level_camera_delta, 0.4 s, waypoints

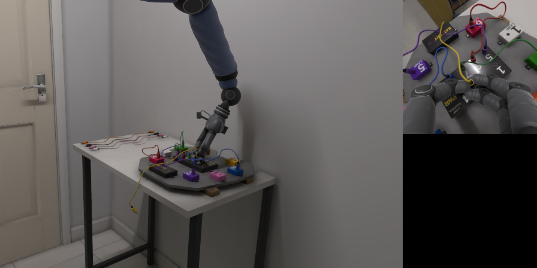R 15 450 1305, -42 89 -17, -5 17 99, 0, tips 0 -10 158, 15 14 161, -15 1 156. Base. Camera 1335, 2 27 96, 100 -6 0

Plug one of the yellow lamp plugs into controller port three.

R499508500500500500500t500512493i500481489m500495497 B500500500
